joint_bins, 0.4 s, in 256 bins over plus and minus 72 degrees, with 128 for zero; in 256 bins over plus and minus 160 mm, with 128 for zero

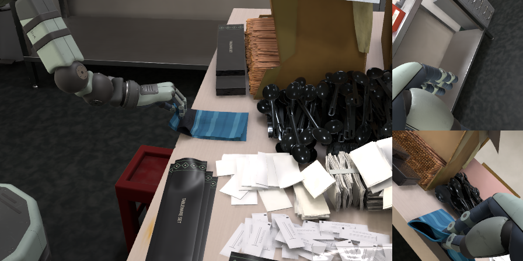R joints 149 57 -69 91 -52 32 -27, 333 -719 37, 46 -26 -85, 59 -62 52, 0, tips 11 35 105, 18 41 105, 3 42 106, -10 38 102. L joints 142 -5 47 89 45 -16 5, 552 -14 171, 0 0 -100, -100 0 0, 81, tips 13 10 103, 18 -89 104, 3 -89 105, -11 -90 102. Torso joints 570. Camera -459 -1480 725, 61 55 -56, 63 -77 -7

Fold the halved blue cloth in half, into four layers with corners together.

126 122 129 109 143 89 160 0 128 128 128 128 128 128 128 128 128 128 128 128 128 128 128 128 128 128 128 255 128 128 128 128 128 128 128 128 128 128 128 128 128
